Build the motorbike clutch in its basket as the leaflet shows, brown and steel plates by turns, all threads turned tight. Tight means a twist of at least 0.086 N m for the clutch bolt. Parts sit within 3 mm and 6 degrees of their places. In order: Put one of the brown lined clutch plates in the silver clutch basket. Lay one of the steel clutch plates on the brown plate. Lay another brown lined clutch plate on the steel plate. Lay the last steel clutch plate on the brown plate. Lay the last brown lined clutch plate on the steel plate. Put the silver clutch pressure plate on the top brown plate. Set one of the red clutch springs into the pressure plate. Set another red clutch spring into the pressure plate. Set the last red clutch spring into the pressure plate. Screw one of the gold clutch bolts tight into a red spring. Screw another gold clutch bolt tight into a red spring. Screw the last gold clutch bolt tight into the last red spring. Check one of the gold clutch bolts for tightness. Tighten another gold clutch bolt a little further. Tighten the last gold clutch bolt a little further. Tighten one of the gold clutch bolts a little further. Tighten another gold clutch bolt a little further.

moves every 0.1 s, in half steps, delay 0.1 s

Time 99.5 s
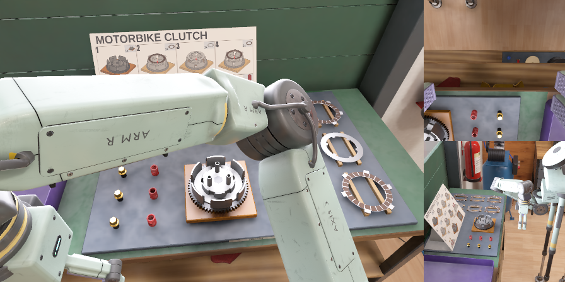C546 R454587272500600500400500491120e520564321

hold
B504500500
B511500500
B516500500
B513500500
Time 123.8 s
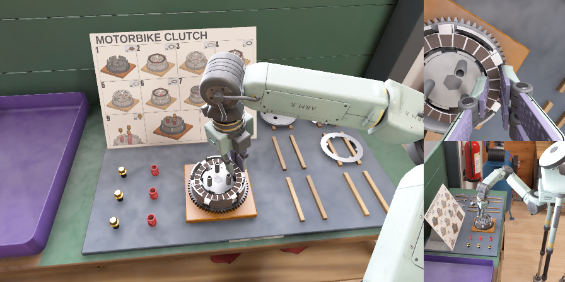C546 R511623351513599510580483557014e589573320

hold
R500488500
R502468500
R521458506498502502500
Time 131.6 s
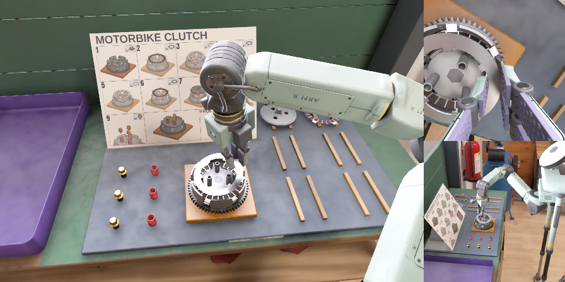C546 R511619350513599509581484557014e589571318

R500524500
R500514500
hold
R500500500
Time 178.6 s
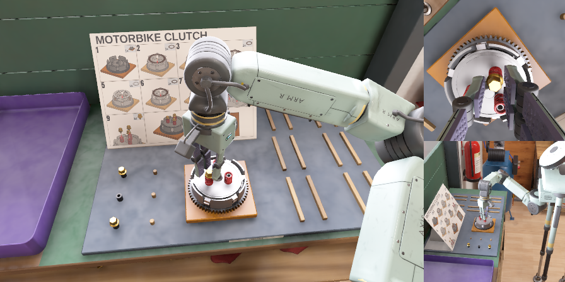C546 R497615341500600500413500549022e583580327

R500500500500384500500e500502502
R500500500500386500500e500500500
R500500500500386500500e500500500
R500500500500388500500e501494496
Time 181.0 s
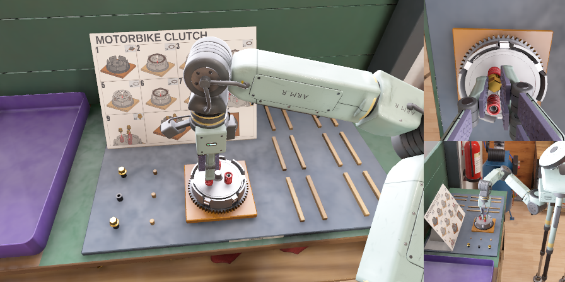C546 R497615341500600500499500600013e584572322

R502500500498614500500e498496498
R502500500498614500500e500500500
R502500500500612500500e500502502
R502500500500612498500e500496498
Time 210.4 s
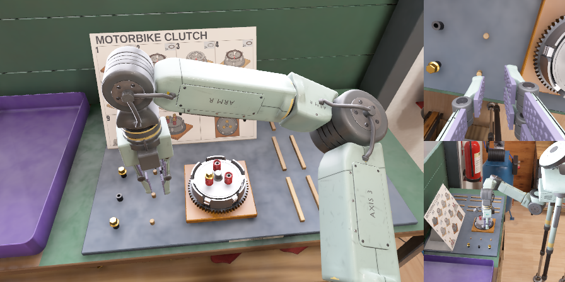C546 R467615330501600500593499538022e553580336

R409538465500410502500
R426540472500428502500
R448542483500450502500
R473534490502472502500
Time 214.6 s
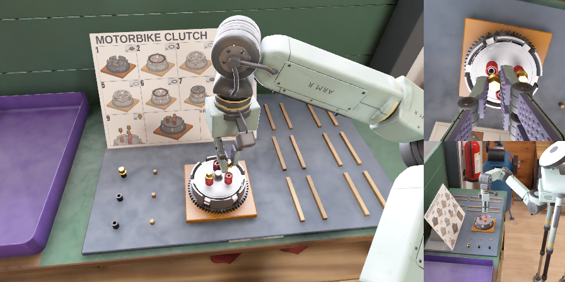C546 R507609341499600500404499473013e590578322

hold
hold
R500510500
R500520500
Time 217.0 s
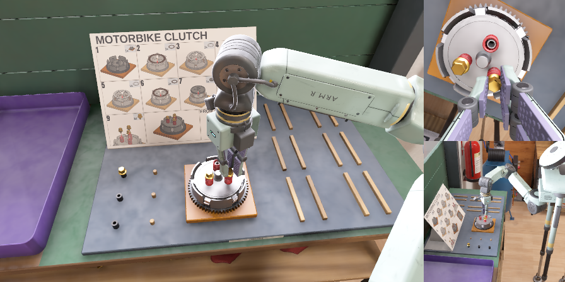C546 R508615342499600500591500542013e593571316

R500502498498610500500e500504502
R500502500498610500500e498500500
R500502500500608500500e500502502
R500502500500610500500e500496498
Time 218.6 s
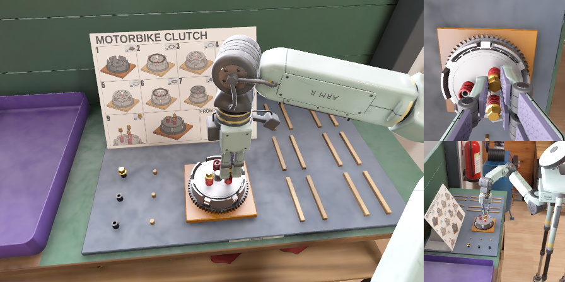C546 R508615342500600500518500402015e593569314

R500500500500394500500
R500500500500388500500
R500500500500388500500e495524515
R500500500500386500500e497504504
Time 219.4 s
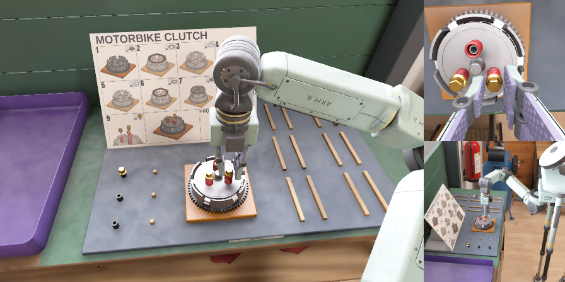C546 R508615342500600500599500515022e592580321

R500500500500388500500e500498498
R500500500500386500500e500502500
R500500500500384500500e500498498
R500500500500386500500e500502502
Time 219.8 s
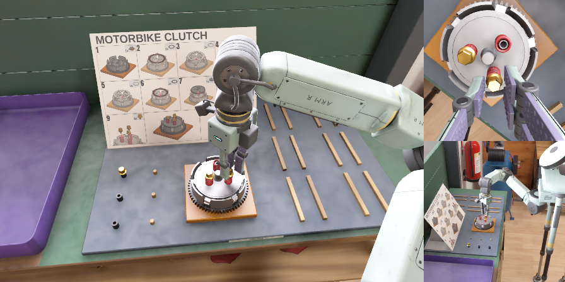C546 R508615342500600500557500582022e592580321

R500500500500386500500e500500500
R500500500500388500500e500498500
R500500500500386500500e500502502
R500500500500386500500e500496498
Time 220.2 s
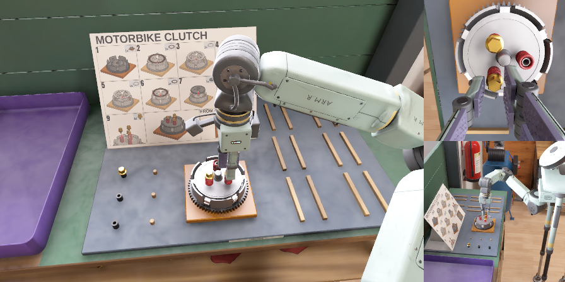C546 R508615342500600500481500598022e592580321

R500500500500388500500e500502500
R500498500500386500500e500500500
R500500500500384500500e500500500
R500500500500384500500e500504502
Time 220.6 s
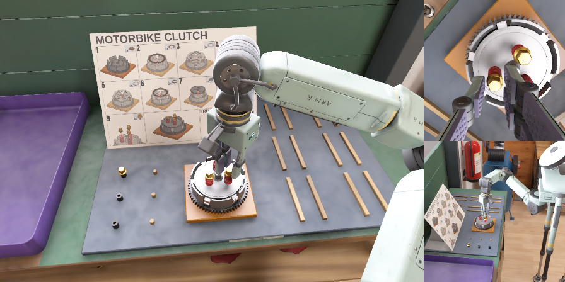C546 R508615342500600500416500554022e592580321

R500500500500386500500e500500500
R500500500500384500500e500502502
R500500500500388500500e500498500
R500500500500386500500e500498498
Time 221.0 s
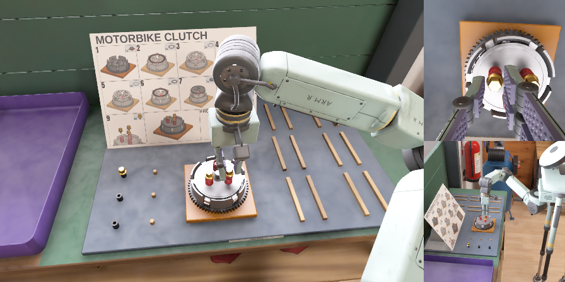C546 R508615342500600500403500477022e592580321

R500500500500392500500e500500500
R500500500500430500500
R500500500500472500500
hold
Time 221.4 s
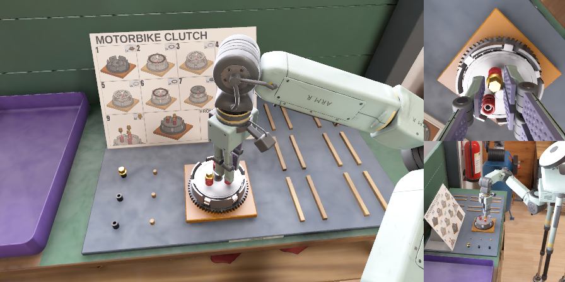C546 R508615342500600500433500426022e592581322

hold
R500500500500532500488
R500500500500564500500
R500500500500590500500e504452472
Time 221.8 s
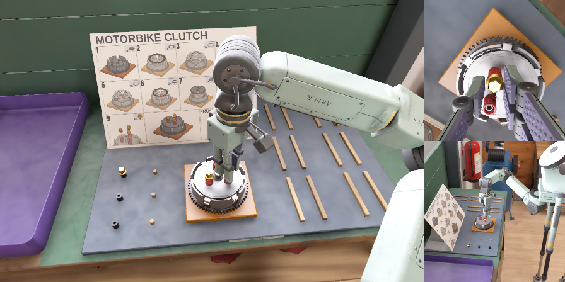C546 R508615342500600500424500435020e592580321

R500500500500604500500
R500500500500610500500e502470480
R500500500500616500500e500484490
R500500500500614500496e500496498
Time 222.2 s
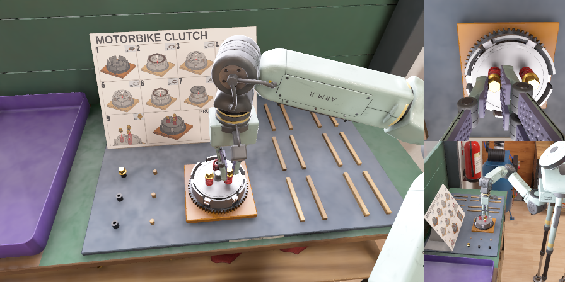C546 R508615341500600500400500502014e593572316

R500500500500616500504e501506504
R502500500500614500500e500502500
R502500500500614500500e500498498
R502500500500614500500e499506504
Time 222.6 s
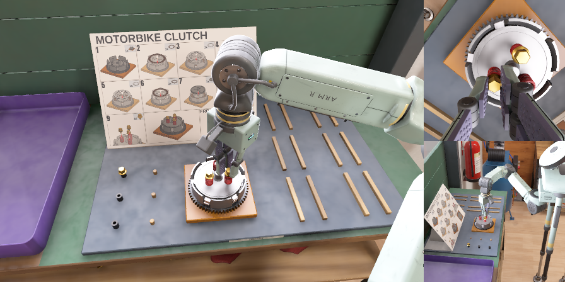C546 R508615342500600500433500574013e593572316

R500500500500612500500e500502502
R500500500500614500500e500498498
R502500500500614500500e500498498
R502500500500614500500e500500500
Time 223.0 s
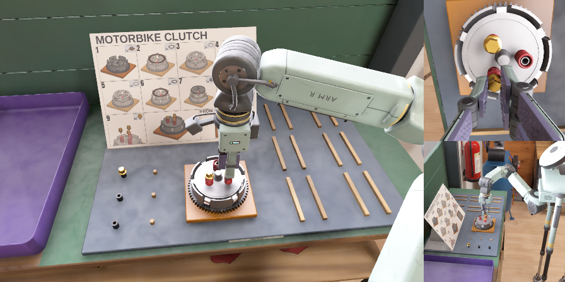C546 R508615342500600500506500600013e593572316

R502500500500614500500e500500500
R500500500500614500500e500502502
R500500500500614500500e499492496
R500500500500614500500e500498498
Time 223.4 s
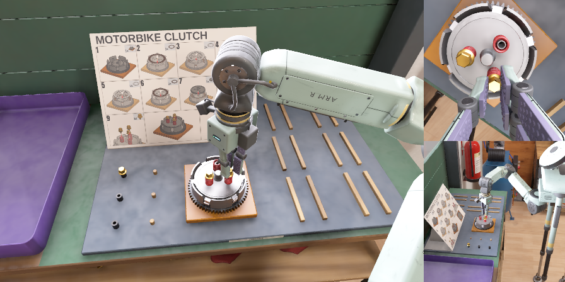C546 R508615342500600500576500564013e593572316

R502500500500612500500e499506504
R502500500500614500500e500500500
R500500500500614500500e500500500
R500500500500616500500e499506504
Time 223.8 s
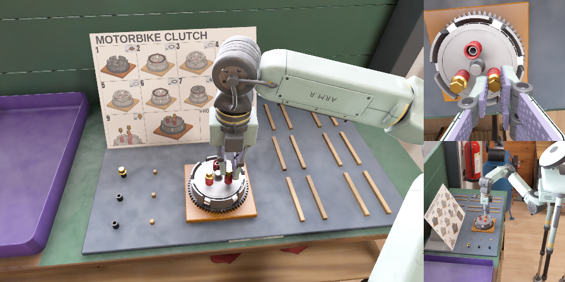C546 R508615342500600500600500491013e593572316

R500500500500616500500e500500500
R500500500500614500500e500500500
R500500500500614500500e502486490
R500500500500614500500e500484490
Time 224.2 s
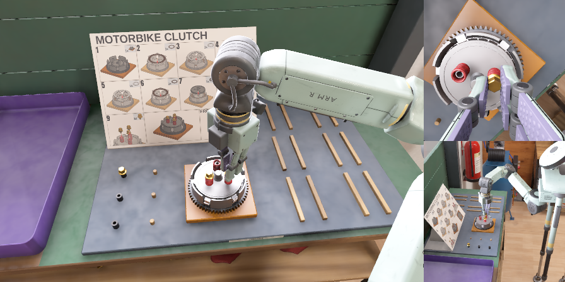C546 R508615342500600500561500421013e593572316

R500500500500606500500e502482488
R500500500500568500500
hold
hold
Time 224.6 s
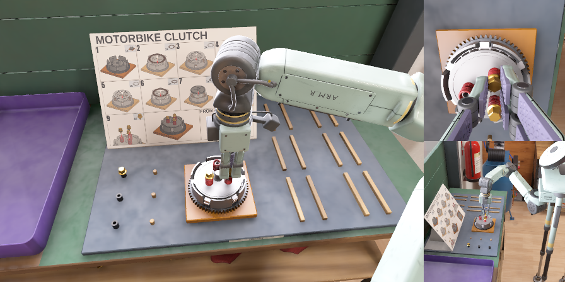C546 R508615342500600500506500400013e593568314

hold
R500500500500470500510
R500500500500438500508e501536523
R500500500500408500500
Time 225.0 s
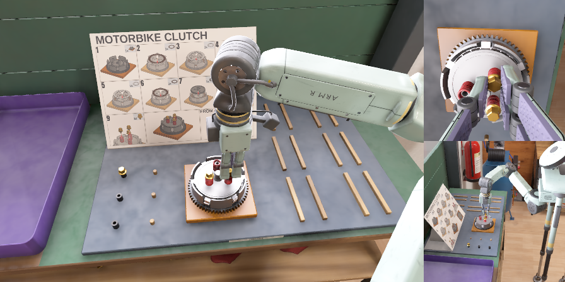C546 R508615342500600500519500402017e593569314

R500500500500396500500
R500500500500390500500
R500500500500386500500e497528516
R500500500500386500500e498502502
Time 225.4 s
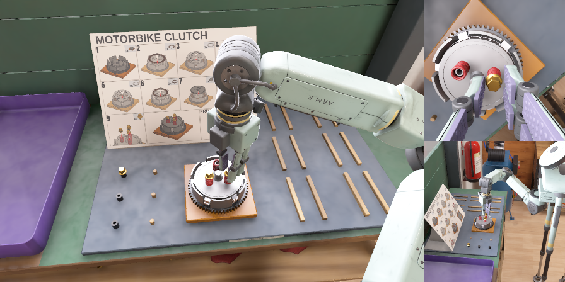C546 R508615342500600500579500439022e592579320

R500500500500384500500e498502502
R500500500500386500500e500500500
R500502500500386500500e500502502
R500500500500388500500e500498500
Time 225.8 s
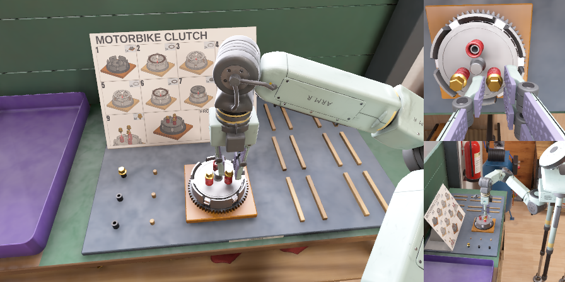C546 R508615342500600500599500516022e592580321

R500500500500386500500e500498498
R500500500500386500500e500504502
R500500500500384500500e500498498
R500500500500384500500e500502502
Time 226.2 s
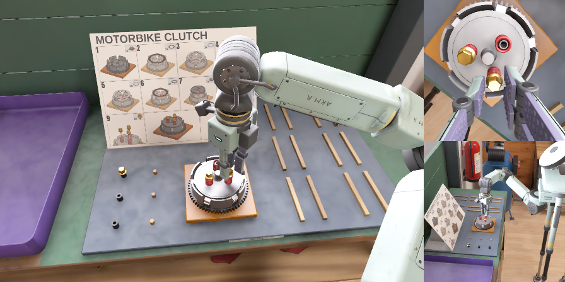C546 R508615341500600500557500582022e592580321

R500500500500384500500e500500500
R500500500500386500500e500500500
R500500500500386500500e500502500
R500498500500384500500e502498498
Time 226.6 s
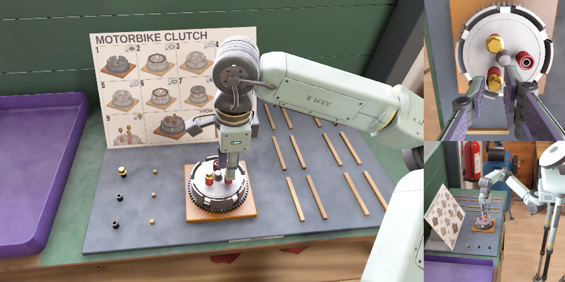C546 R508615342500600500480500598022e592580321

R500500500500386500500e500502502
R500500500500386500500e502500500
R500500500500386500500e502500498
R500500500500388500500e500502500
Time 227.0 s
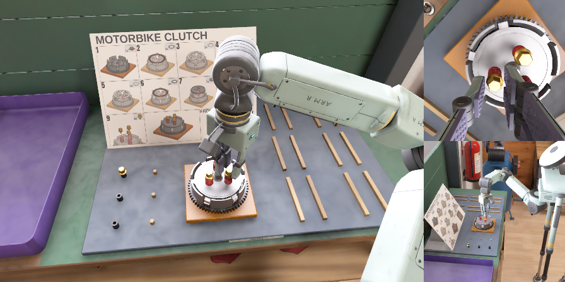C546 R508615342500600500415500553022e592580321

R500500500500388500500e500498498
R500500500500386500500e500502502
R500500500500386500500e500500500
R500500500500386500500e500500500
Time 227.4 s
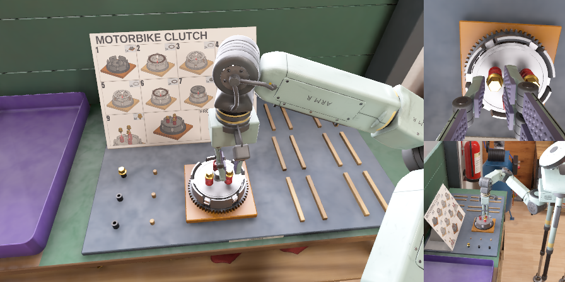C546 R508615341500600500403500477022e592580321

R500500500500392500500e500500500
R500500500500428500500
R500500500
hold
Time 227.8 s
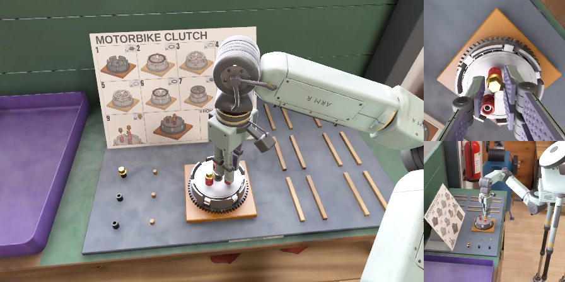C546 R508615342500600500434500425022e592581322

R500500500500500500500
hold
R500500500500506500488
R500500500500530500500
R500500500500560500500
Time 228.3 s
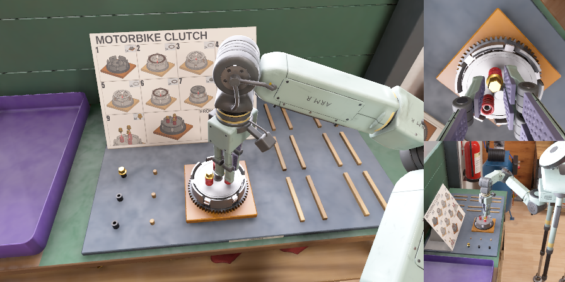C546 R508615342500600500434500425021e592581322

R500500500500586500500e506454473
R500500500500604500500
R500500500500614500500e502468480
R500500500500614500496e500484490
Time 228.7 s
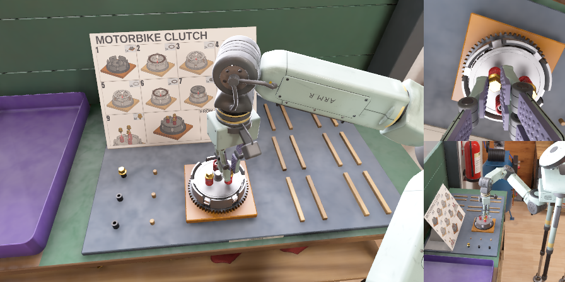C546 R508615342500600500404500471013e593573317

R500500500500614500500e500496498
R500500500500614500500e499506504
R500500500500616500500e500502502
R500500500500612500500e500498498
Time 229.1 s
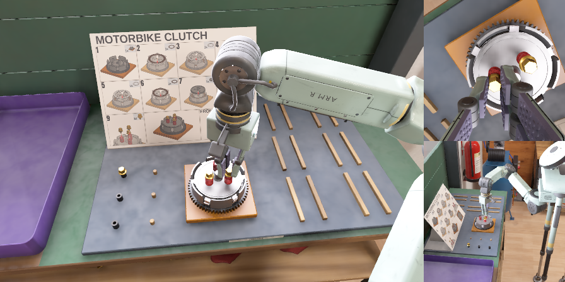C546 R508615341500600500413500550013e593572316

R500500500500614500500e500498498
R500500500500614500500e500500500
R500500500500612500500e500502502
R500500500500616500500e500502502
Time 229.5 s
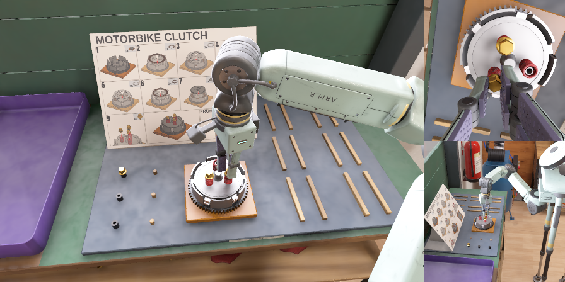C546 R508616341500600500475500597013e593572316

R500500500500614500500e501494496
R502500500500614500500e500496498
R502500500500614500500e500504502
R502500500500614500500e500500500
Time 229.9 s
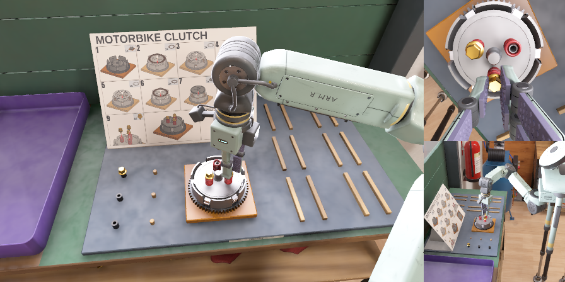C546 R508616341500600500553500585013e593571316

R502500500500616500500e500500500
R502500500500614500500e499506504
R502500500500614500500e498500500
R502500500498612500500e500500500
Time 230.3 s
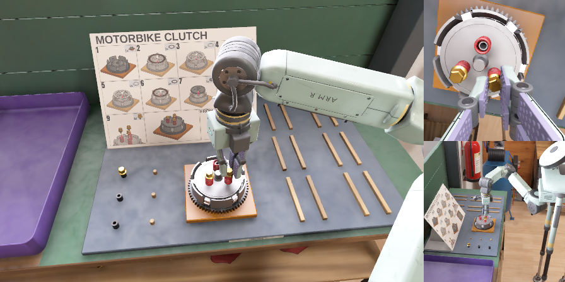C546 R508616342500600500598500520013e593572316

R502500500498614500500e501494496
R502500500500614500500e500496498
R502500500500614498500e499506504
R502500500500612500500e499492496
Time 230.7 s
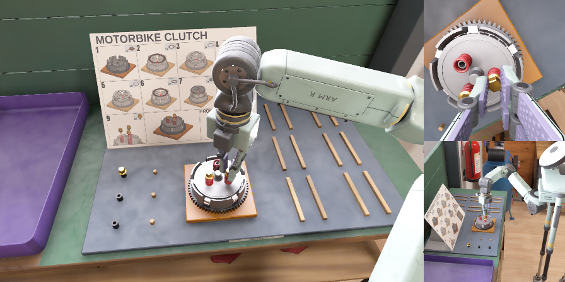C546 R508616342500600500582500443013e593571316

R502500498500614500500e500488492
R502500498500608500500e500482488
R500500498498572500500
hold
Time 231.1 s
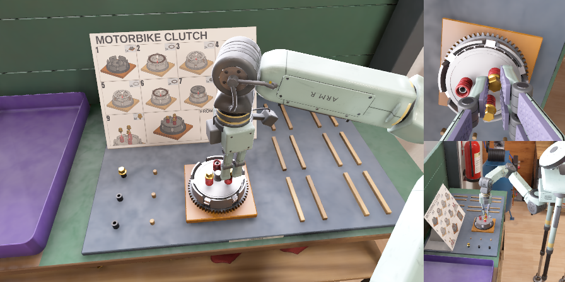C546 R508616342500600501518501402013e593570315

hold
hold
R500500498500470500510
R500500498500438500508e499534522
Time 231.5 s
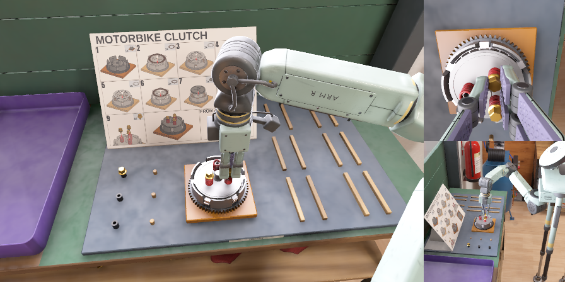C546 R508616342500600500506500400013e593568314

R500500500500410500500
R500500502500396500500
R500500500500390498500
R500500500500390498500e495524515
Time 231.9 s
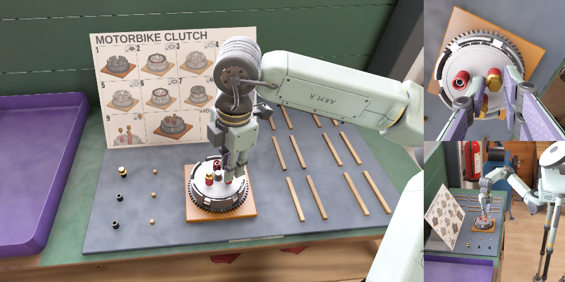C546 R508616342499600500558500419021e593577319

R500500500500388500500e498502502
R500500500500386500500e500504502
R500500500500388500500e502506502
R500502500500390500500e499508504
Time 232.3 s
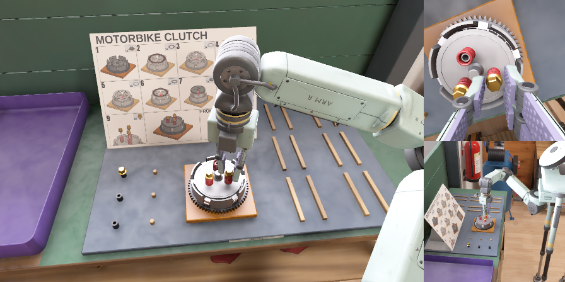C546 R508615342500600500599500484021e592580321

R500500500500390500500e500498498
R500500500500390500500e500500500
R500498500500388500500e502498498
R500500500500388500500e500496498
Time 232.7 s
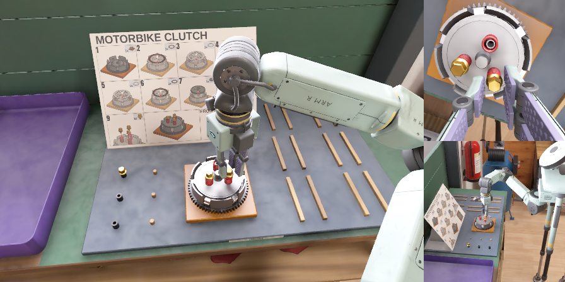C546 R508616342500600500582500558021e592580321

R500500500500388500500e500500500
R500500500500390500500e500496498
R500500500500388500500e502502500
R500500500500388500500e500500500
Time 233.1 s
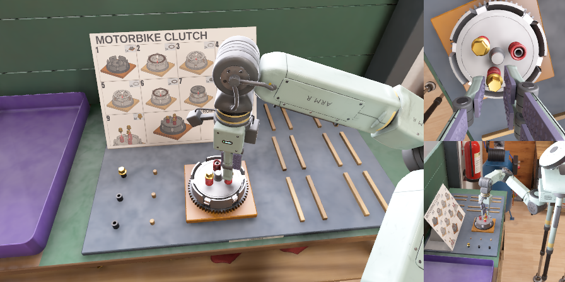C546 R508616342500600500517500599021e592580321

R500500500500388500500e500498498
R500500500500388500500e500500500
R500500500500388500500e502498498
R500500500500388500500e500502502
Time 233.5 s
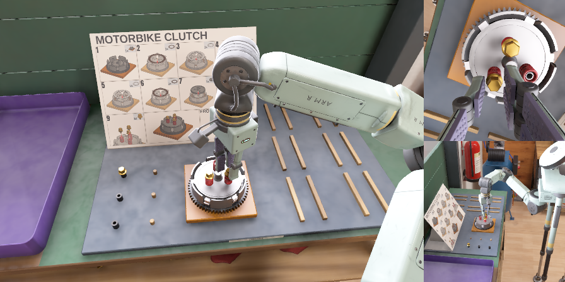C546 R508616342500600500443500582021e592580321

R500500500500390500500e500500500
R500500500500388500500e500498498
R500500500500388500500e500500500
R500500500500386500500e500496498
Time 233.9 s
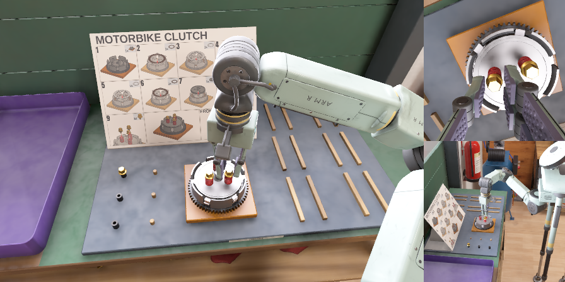C546 R508616342500600500402500518021e592580321

R500500500500388500500e499508504
R500500500500398500500e500500500
R500500500500432500500e501494496
R500500500500474500500
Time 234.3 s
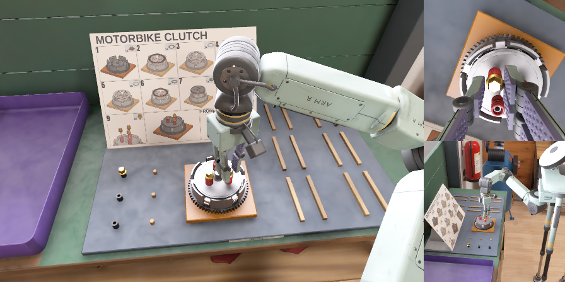C546 R508616342500600500418500443021e592581321

R500500500500494500500
hold
hold
R500500500500530500488
